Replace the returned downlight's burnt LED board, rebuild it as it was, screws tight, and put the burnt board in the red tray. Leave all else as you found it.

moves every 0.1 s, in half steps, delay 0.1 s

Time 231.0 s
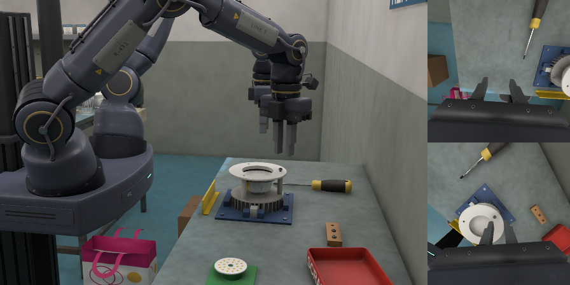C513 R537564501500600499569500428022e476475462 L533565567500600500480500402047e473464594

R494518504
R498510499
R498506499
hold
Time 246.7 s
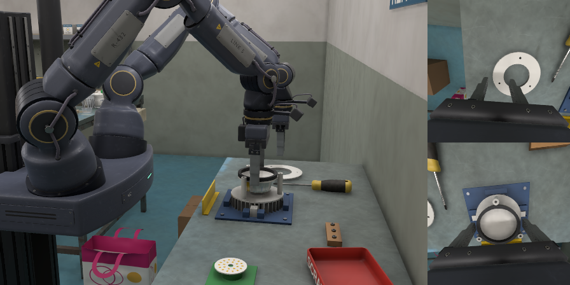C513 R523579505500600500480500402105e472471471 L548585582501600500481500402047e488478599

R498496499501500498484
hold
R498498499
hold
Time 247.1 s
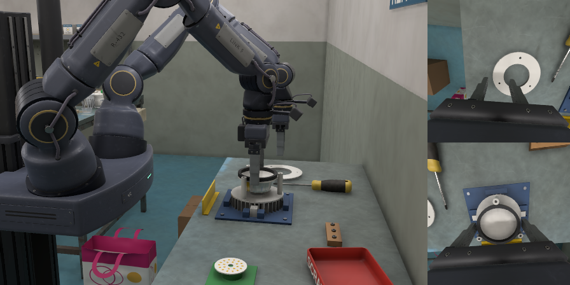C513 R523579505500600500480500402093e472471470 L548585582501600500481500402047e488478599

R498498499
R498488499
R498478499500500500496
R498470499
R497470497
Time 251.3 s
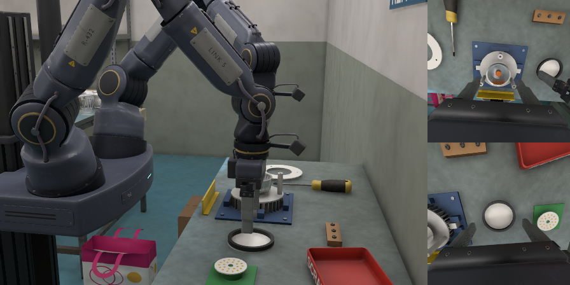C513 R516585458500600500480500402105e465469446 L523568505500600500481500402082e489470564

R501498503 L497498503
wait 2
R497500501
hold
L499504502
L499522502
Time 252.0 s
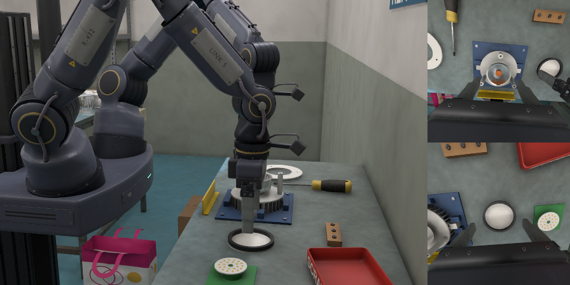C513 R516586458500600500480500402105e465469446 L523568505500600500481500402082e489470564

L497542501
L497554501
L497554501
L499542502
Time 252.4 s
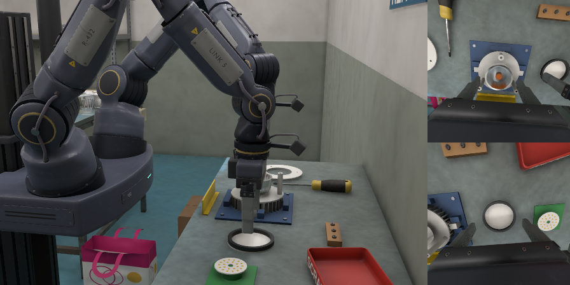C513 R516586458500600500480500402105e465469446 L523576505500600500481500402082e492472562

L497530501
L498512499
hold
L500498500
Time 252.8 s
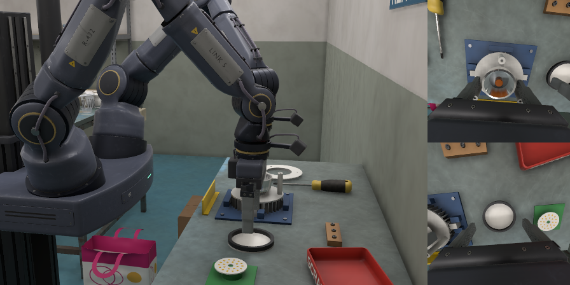C513 R516586458500600500480500402105e465469446 L523583505500600500481500402082e494475560

L499498502500500500486
hold
hold
hold
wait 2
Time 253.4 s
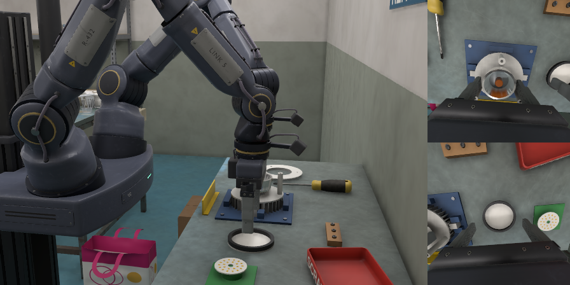C513 R516586458500600500480500402105e465469446 L523583505500600500481500402069e494475560

L497500501500500500497
hold
L497496501
L497476501
L498454499
L498438499
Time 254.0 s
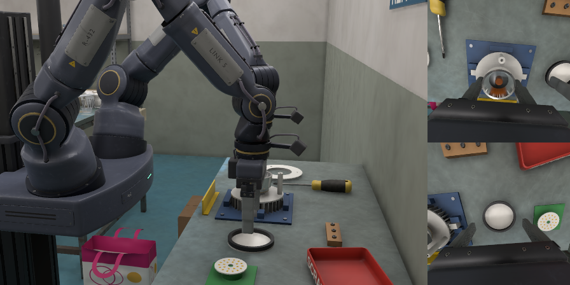C513 R516586458500600500480500402105e465469446 L523578505500600500481500402069e492473561

L499438502
L499458502
hold
hold
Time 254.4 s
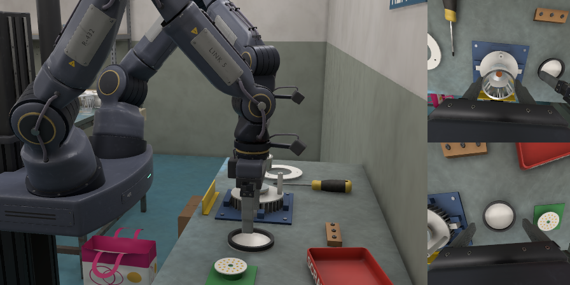C513 R516586458500600500480500402105e465469446 L523570505500600500481500402069e489470563

hold
L499498502
hold
L497494505
L496486518
L491484542
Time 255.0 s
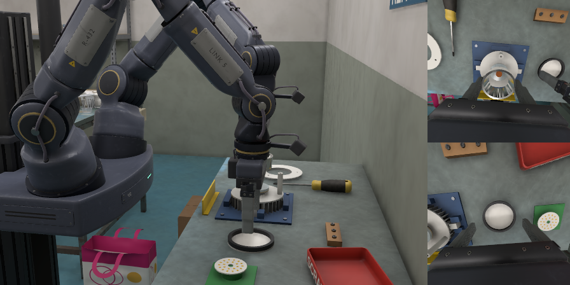C513 R516586458500600500480500402105e465469446 L523570506500600500481500402069e489470563

L489490572e479484554
L486498597e473482569
L485500614
L481500623
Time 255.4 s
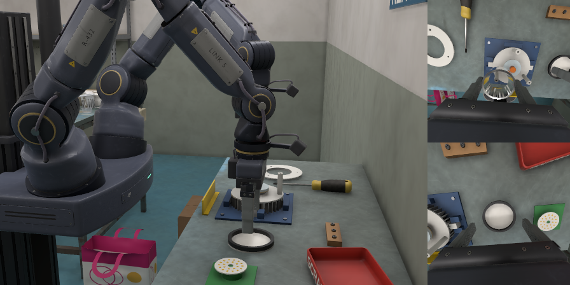C513 R516586458500600500480500402105e465469446 L521568519500600500481500402069e484466574

L481500623
L482510615
L485526594
L488552574
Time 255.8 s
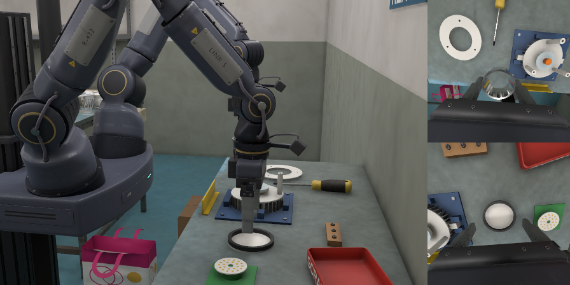C513 R516586458500600500480500402105e465469446 L518569543500600500481500402069e474462587

L492578547
L495592526
L498588510
L497568503
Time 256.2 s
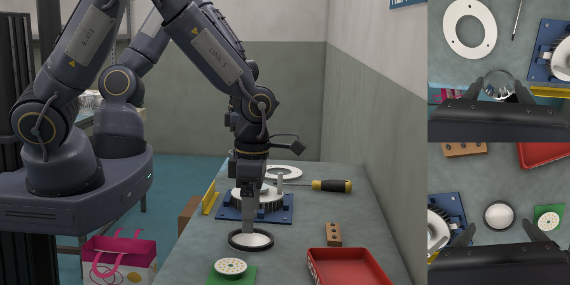C513 R516586458500600500480500402105e465469446 L516583555500600500481500402069e478466590

L498544499
L498526499501500498513
hold
hold
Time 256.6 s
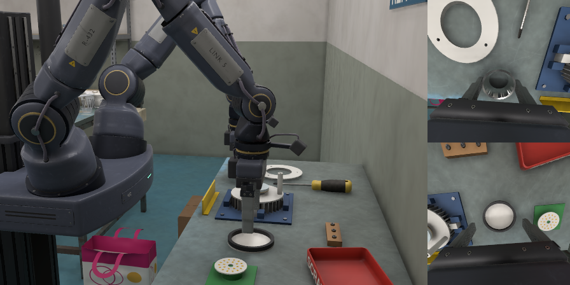C513 R516586458500600500480500402105e465469446 L516594555500600500481500402069e486470587

hold
hold
hold
hold
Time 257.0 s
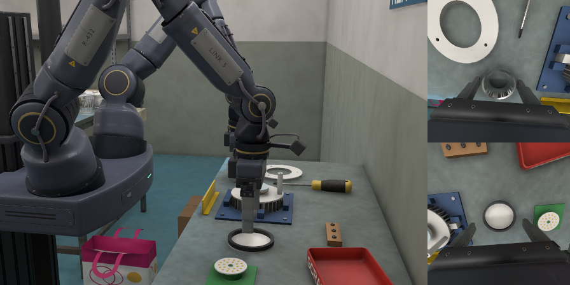C513 R516586458500600500480500402105e465469446 L516595555500600500481500402082e486470586

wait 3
L498486499
L500460500
L498436499498498499500e458474525
Re501502494 L498420499499496497500e444468525
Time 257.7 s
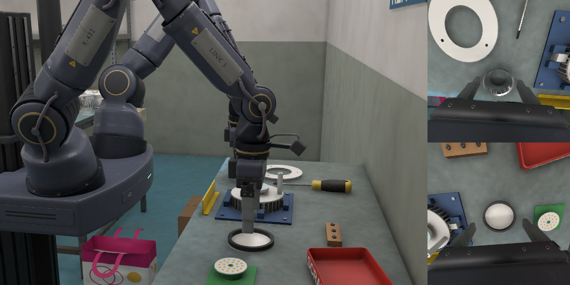C513 R516586458500600500480500402105e465469446 L516590555500600500481500402082e484469587

L498428495498488495494
L502450486493476490500
L505470474485460484500
L506486463477442478500
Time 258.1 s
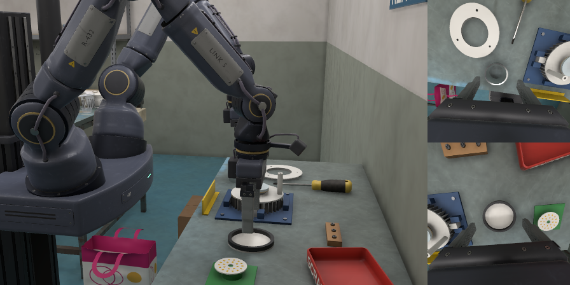C513 R516586458500600500480500402105e465469445 L517577553506600497493497400082e473462591

R497484501 L506494454466428478500
R498460499 L506496450457426483500
R498434504501496498500 L506494450450426488500
R500414509500488500500 L504492449443428496500
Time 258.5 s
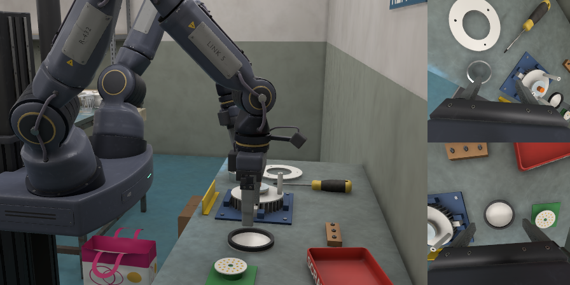C513 R516580458500600500481500402105e463467445 L519576543525595480540471413076e467459588

R502416521500474500460 L504492449438432505500
R505432533500460500460 L503492451435438512500
R504458544498446499460 L502494453436446519500
R505480551498434499500 L500494456438452524500
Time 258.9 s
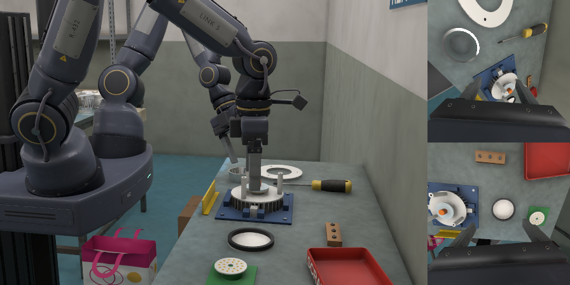C513 R517565463500600501503501400105e455462444 L519574533536582455574445460076e469461592

R507492556500428500500 L500492458438458529500
R509496561500422500460 L499492455437462537500e541598607
R508498568500414500460 L498492453433464544500e540622609
R509498570500410500467 L500494452436470548500e539636597
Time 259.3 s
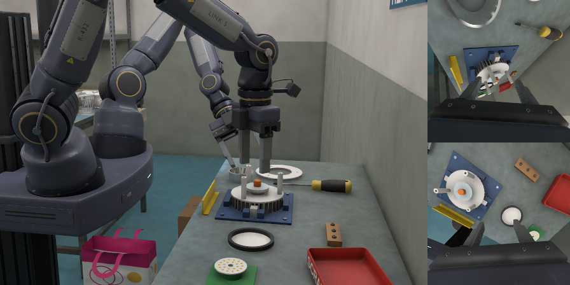C513 R519563475500600500554500416065e457463446 L520573524536566434591459509076e477476611

R508500570500410500500 L503502451446476546500e541638574
R509500570500408500500 L508522444458484538500e555630539
R508500568500410500500 L511540439472492527500
R509498566500412500500 L512548441486496516500
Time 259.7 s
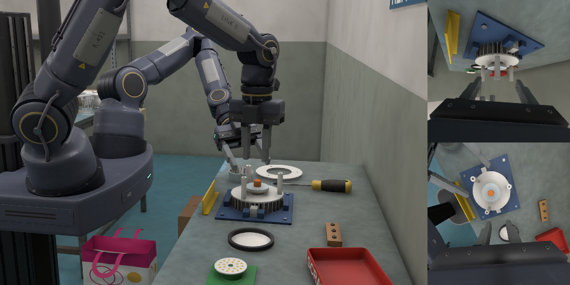C513 R521563490500600500594500465032e464467448 L521576513530549418595495532076e486503626

R507498565501416498500 L509546451
R505498555501430498500 L505536469500500500500
R504504539500448500500 L502526486
R502514525500466500500 L500524496
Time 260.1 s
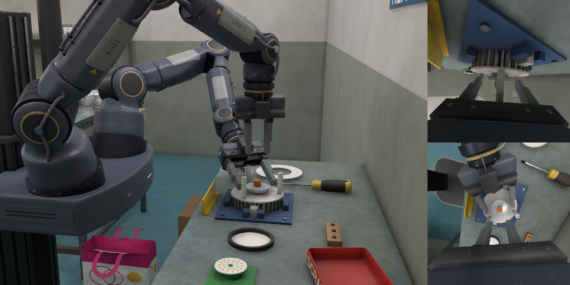C513 R523563503500600500598500520032e471471452 L523584505529547417594500533076e497516620

R500522513501480498500 L496522498
R497520505501490498500 L497514501
R499516502
R501510498
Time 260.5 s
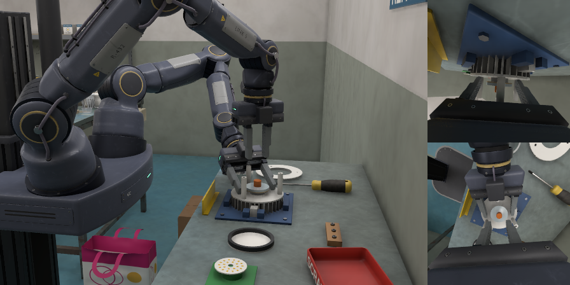C513 R523567505501600500594500533032e474474454 L523586504529545416594500533076e498520620

hold
R499500497
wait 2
R498498499
hold
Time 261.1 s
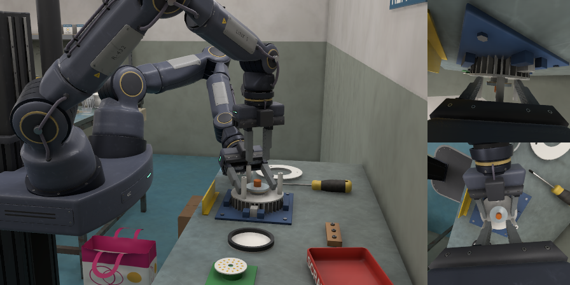C513 R523568505501600500594499533032e475475454 L524586504529545416594500533076e498521621

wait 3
R499522497500502500500
R500546496
R499560497
R499558497
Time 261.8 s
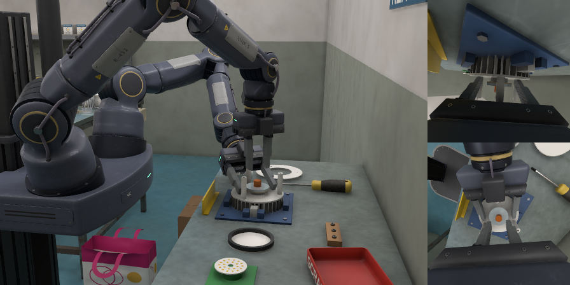C513 R523575505500600500595500532032e477477454 L524586504529545416594500533076e498521621

R496548498
R498530499
R498514499500500500500
hold
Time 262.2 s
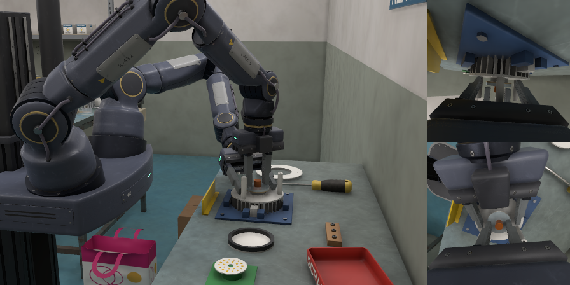C513 R523584505500600500595500532032e480481456 L524586504529545416594500533076e498521621

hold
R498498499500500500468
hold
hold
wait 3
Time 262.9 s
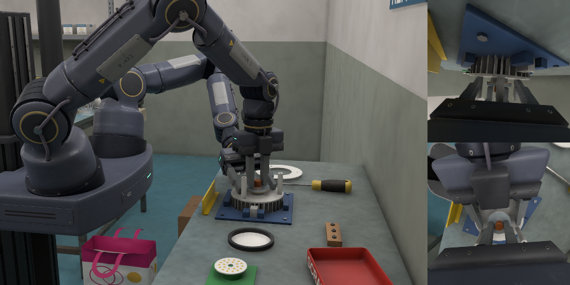C513 R523584505500600500595500532017e481481456 L524586504529545416594500533076e498521621

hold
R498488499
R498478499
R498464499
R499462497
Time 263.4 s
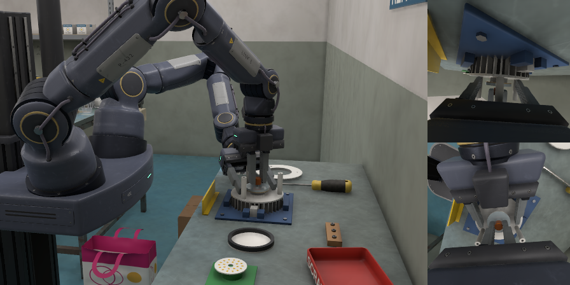C513 R523581505500600500595500532017e480480456 L524586504529545416594500533076e498521621

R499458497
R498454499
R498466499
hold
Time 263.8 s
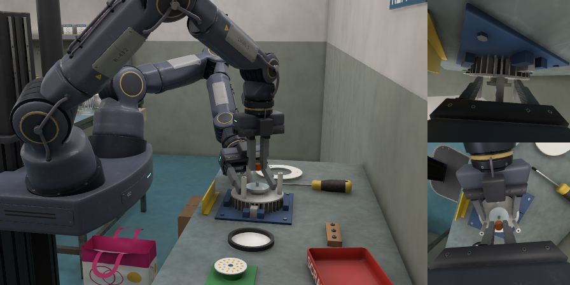C513 R523572505500600500595500532017e477477455 L524586504529545416594500533076e498521621

hold
R498500499
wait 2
R494492493500510500500 L497490501
R490486484500522500500 L497468501512500503492
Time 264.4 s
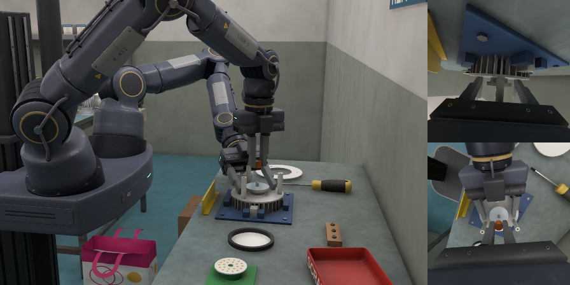C513 R523572505500600500595500532017e476476454 L524586504529545416594500533076e498521621

R478486468500544500500 L497460497527502508500
R466492454500566500500e464474477 L497472497538502513500
R457498440500584500500e456470475 L502482496527500508500
R457500436500592500500e452466480
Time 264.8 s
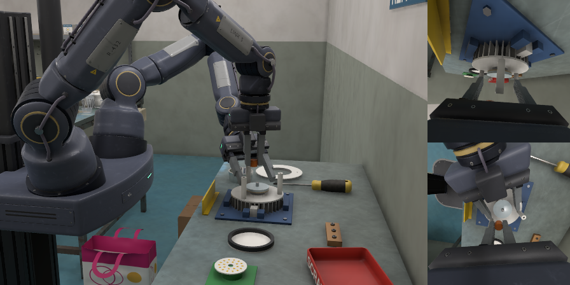C513 R519570499500600500600500502017e471472452 L524581504525560424595500532068e497496608

R457500436500596500500
R456500433500598500500
R454500433500598500500
R452500432500598500500
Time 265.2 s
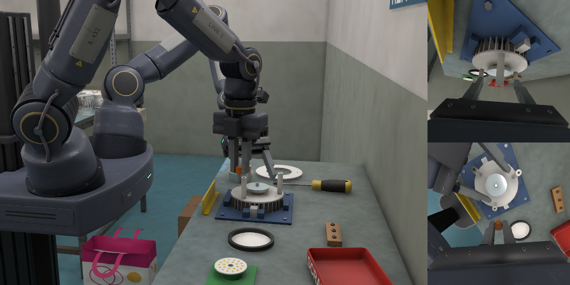C513 R510570484500600500574500432017e457463447 L524580504525563427595500532068e496491604

R454500433502598501500
R457504436502594501500
R461518442500584500500
R466536454499568502500
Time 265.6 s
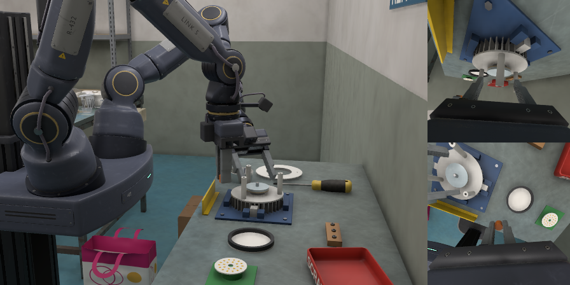C513 R502570472500600501521501402017e449459445 L524580504525563427595500532068e496491604

R476566467499550502500
R483590479500532500500
R491594491500514500500
R496580498
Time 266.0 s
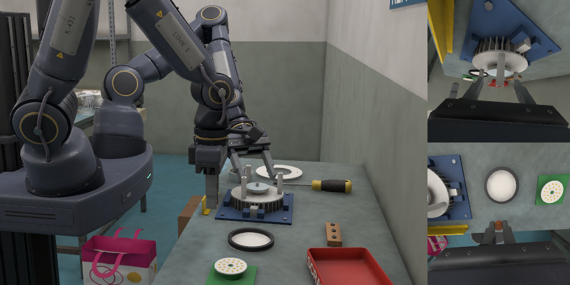C513 R497583464500600500482500402017e454461446 L524580504525563427595500532068e496491604

R497556501
R498534499499500497515
R498516499
R497504501500500500500
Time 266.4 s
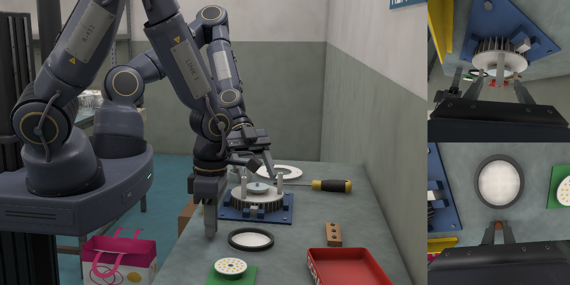C513 R496596464500600500481500402017e464467449 L524580504525563427595500532068e496491604

hold
hold
hold
R498496499
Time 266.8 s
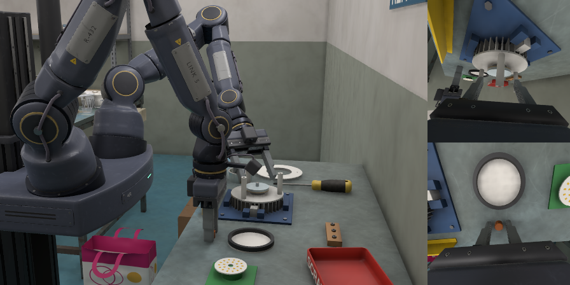C513 R496597464500600500481500402032e465468449 L524580504525563427595500532068e496491604

R500476500
R500458500500500500531 L497500501504500502500
R501454498500504500500 L496498500519500507500
R502464496500506500500 L496494498533500511500
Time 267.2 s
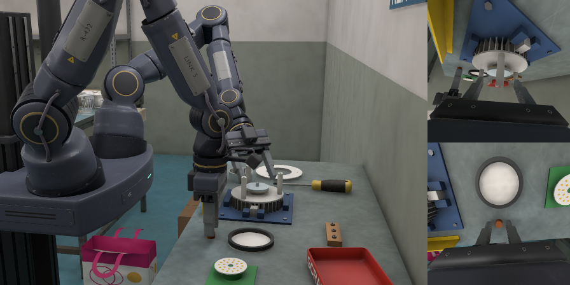C513 R496592464500600500481500402032e461465448 L524580504525564427595500532068e496490604

R505470494500506500500 L499488497541500512500
R507470494500508500500 L499488502542500513500
R510468492500514500500 L499486502544500514500e445430371
R517462486500522500500 L497486503548500516500
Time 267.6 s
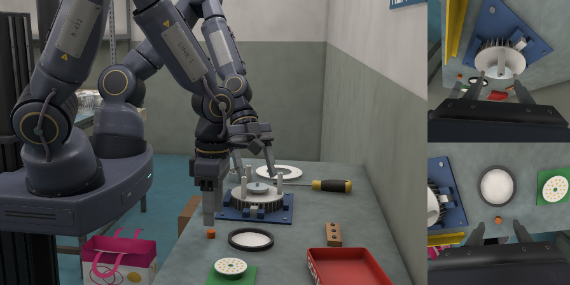C513 R498586463500600500476500403063e456462447 L524579504518582446595500532068e488470579

R524460482500526500500 L498486504552500517500
R526456481500528500500 L497484503552500517500
R532446478500538500500 L496484505550500516500
R539434472500546500500 L496484505546500515500
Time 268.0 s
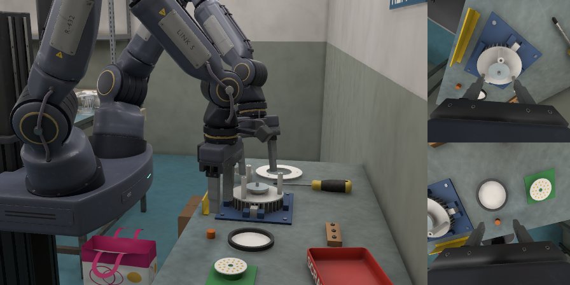C513 R502578459500600500460500409063e452460446 L524576505507597478595501532068e479463556

R536440475500540500500 L497490505531500510500
R525456483500530500500
R513474491498516499500
R503490497498506499500
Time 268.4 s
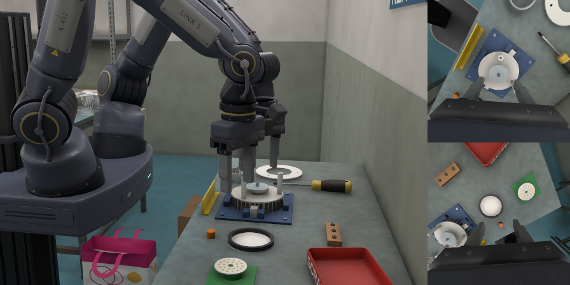C513 R509566454500600501436500424063e448459446 L523574505500600500595500533068e478465545

hold
R499500502
L497500501
L497516501
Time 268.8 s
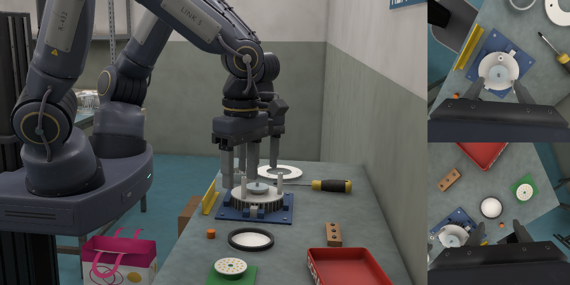C513 R510565454500600500433500425063e448459446 L523574505500600500595500533068e478465545

L498534499
L498544499
L499542502
L499534502
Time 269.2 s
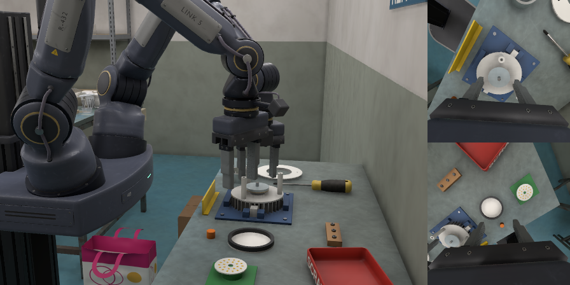C513 R510565454500600500434500425063e448459446 L523581505500600500595500532068e480467543

L499524502
L497512501
hold
hold
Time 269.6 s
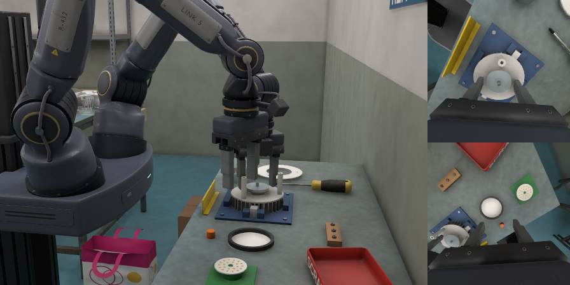C513 R510565454500600500434500425063e448459446 L523585505500600500595500533068e482470541

L499498502501500498483
hold
hold
hold
hold
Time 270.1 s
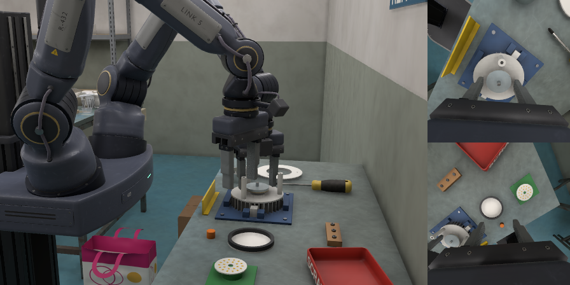C513 R510565454500600500434500425063e448459446 L523585505500600500595500533067e482470540

hold
L497498501
L497488501500500500494
L497474501
L499456502
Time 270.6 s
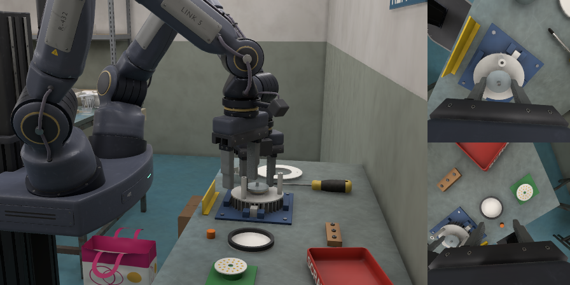C513 R510565454500600500434500425063e448459446 L523585505500600500595500533055e482469540

L499448502
L498448499
L498458499e491488520
L499474502e497494516
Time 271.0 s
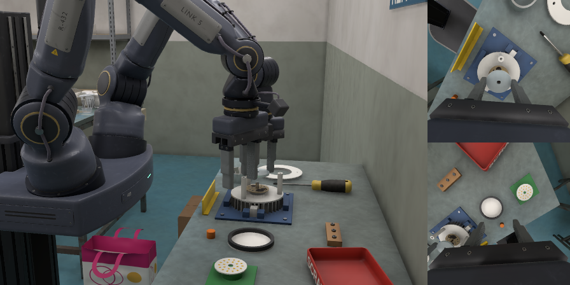C513 R510565454500600500434500425063e448459446 L523575505500600500595500533055e478465544

Le501498507
hold
hold
hold
hold
